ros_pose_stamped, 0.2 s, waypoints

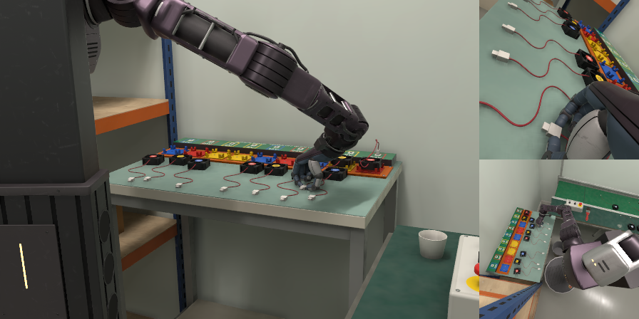R 206 -508 -3, -6 13 -99, 76 65 4, 6, tips 15 23 90, 16 48 92, 5 36 62, -8 34 55, -18 33 50. Base. Camera -962 -442 379, 97 7 -25, 6 -100 -3
pose: {position: {x: 0.2064, y: -0.5084, z: -0.0026}, orientation: {x: -0.414, y: -0.908, z: -0.046, w: 0.052}}
gripper: {position: 0.0061}
thumb: {thumb_x: 0.0148, thumb_y: 0.0233, thumb_z: 0.0899}
index: {index_x: 0.0158, index_y: 0.0477, index_z: 0.0921}
middle: {middle_x: 0.0053, middle_y: 0.0363, middle_z: 0.0624}
ring: {ring_x: -0.0084, ring_y: 0.0341, ring_z: 0.0553}
little: {little_x: -0.0175, little_y: 0.0326, little_z: 0.0496}
base: {forward: 0.0000, left: 0.0000, turn_left: 0.000}

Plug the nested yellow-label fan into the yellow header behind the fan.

pose: {position: {x: 0.2066, y: -0.5081, z: -0.0039}, orientation: {x: -0.413, y: -0.908, z: -0.047, w: 0.052}}
gripper: {position: 0.0054}
thumb: {thumb_x: 0.0143, thumb_y: 0.0224, thumb_z: 0.0904}
index: {index_x: 0.0155, index_y: 0.0439, index_z: 0.0911}
middle: {middle_x: 0.0052, middle_y: 0.0362, middle_z: 0.0628}
ring: {ring_x: -0.0084, ring_y: 0.0342, ring_z: 0.0553}
little: {little_x: -0.0181, little_y: 0.0325, little_z: 0.0494}
base: {forward: 0.0001, left: 0.0001, turn_left: 0.000}
